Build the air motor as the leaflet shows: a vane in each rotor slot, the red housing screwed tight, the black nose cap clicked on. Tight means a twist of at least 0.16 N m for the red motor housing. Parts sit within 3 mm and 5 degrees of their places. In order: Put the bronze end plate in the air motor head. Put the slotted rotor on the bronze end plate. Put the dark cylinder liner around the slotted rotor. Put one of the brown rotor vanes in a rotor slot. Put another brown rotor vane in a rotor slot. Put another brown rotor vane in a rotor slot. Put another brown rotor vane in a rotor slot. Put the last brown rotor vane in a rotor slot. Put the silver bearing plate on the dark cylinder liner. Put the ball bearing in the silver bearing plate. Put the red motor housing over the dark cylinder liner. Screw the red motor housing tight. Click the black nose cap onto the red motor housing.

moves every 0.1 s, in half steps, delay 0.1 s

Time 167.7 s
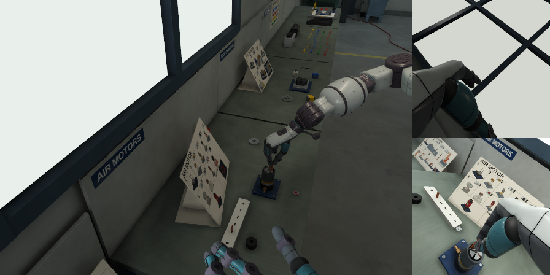C535 R567707496491600497401491493000t521548653i525567655m509555579e701626544 L516600319449482584575539554119t521514652i530370654m506370654e609727286

R499502502
R497504505
R497506505498500501500
R497506505
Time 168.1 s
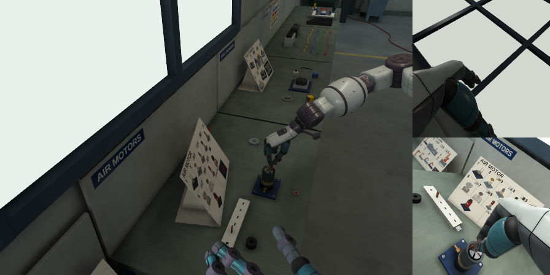C535 R567708497491600497401491493000t521548653i525567655m509555579e701626544 L516600319449482584575539554119t521514652i530370654m506370654e609727287

R497506505
R499508502
R500508500
R500508500
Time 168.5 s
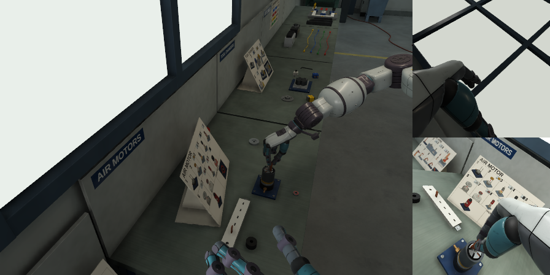C535 R567709497491599496401490493000t521548653i525567655m509555579e700627544 L516600319449482584575539554119t521514652i530370654m506370654e609727286

R500506500
R500506500
R500506500
R500506500
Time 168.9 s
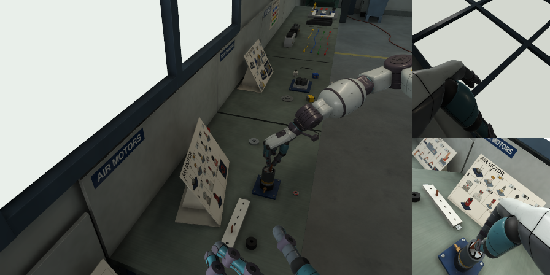C535 R567711497491599496401490493000t521548653i525567655m509555579e700627544 L516600319449482584575539554119t521514652i530370654m506370654e609727286

R500508500
R500510500502500501500
R501510498505500503500
R501512498505500503500
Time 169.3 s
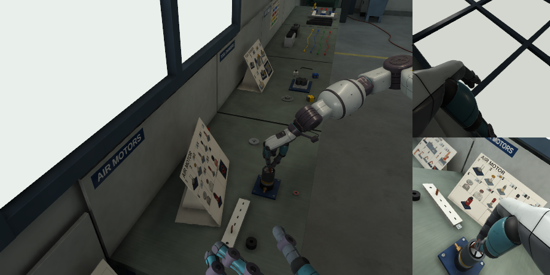C535 R567712498490599498401490493000t521548653i525567655m509555579e700628544 L516600319449482584575539554119t521514652i530370654m506370654e609727286

R501512498504500501500
R500512500504500501500e494498500
R499512498506500500500
R499512498506500500500
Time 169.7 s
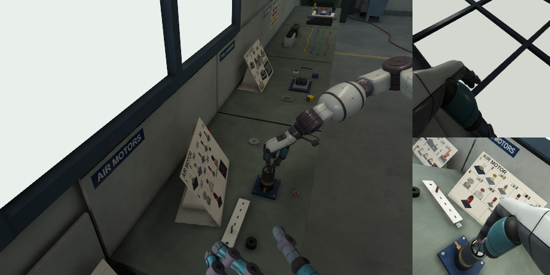C535 R567715497489599501401489492000t521548653i525567655m509555579e699628544 L516600319449482584575539554119t521514652i530370654m506370654e609727287

R501512498504500501500
R500510500
R500510500
hold
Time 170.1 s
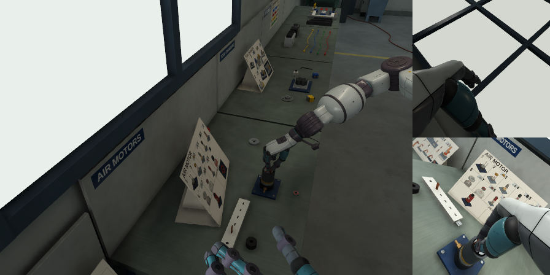C535 R567717497488599504401489492000t521548653i525567655m509555579e698629544 L516600319449482584575539554119t521514652i530370654m506370654e609727287

hold
hold
Rt501508498i501493498m500501499
Rt501503499i501497499m500500499
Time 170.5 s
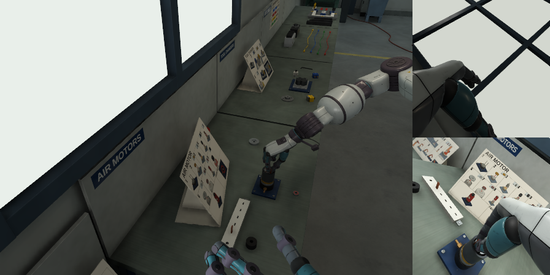C535 R567718497488599504401489492000t521548653i525567655m509555579e698629544 L516600319449482584575539554119t521514652i530370654m506370654e609727287

Rt500499500i500500499m500499500
Ri500501500m500499501
Rt500499500
Rt500499500i500501500
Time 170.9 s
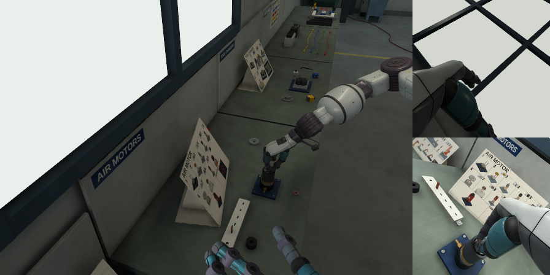C535 R567718497488599504401489492000t521546653i525569655m509555579e698629544 L516600319449482584575539554119t521514652i530370654m506370654e609727287

Rt500498500i500502500
Rt500495500i499506500m500500503
Rm500499506
Rt500497500m500500505
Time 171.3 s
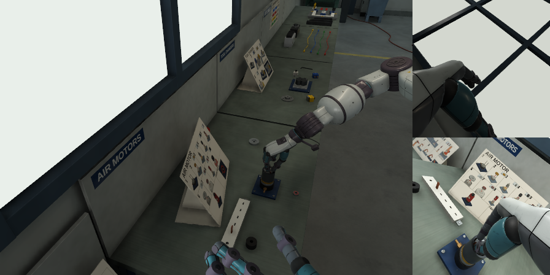C535 R567717497488599504401489492000t521543653i524573655m509555581e698629544 L516600319449482584575539554119t521514652i530370654m506370654e609727287

Rm500500509
hold
Rm499500506
hold
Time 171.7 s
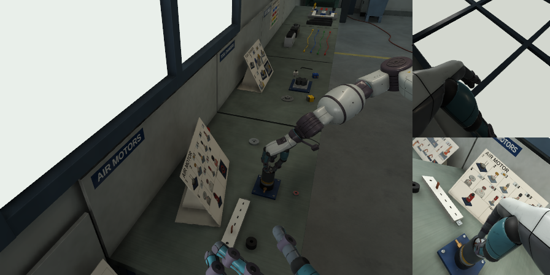C535 R567717497488599504401489492003t521541653i524575655m509554591e698629544 L516600319449482584575539554119t521514652i530370654m506370654e609727287

hold
R500486500t500498500i500502500m500500501
R500472500t500496500i500503500
R500464500
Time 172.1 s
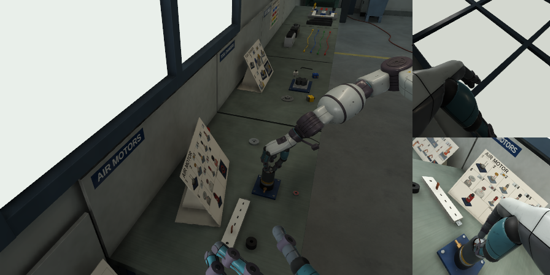C535 R567715497488599504401489492005t521540653i524576655m508554593e699628544 L516600319449482584575539554119t521514652i530370654m506370654e609727287

R501466498
R496462495500502500500
R490462488500506500500
R473468466500510500500e460486499
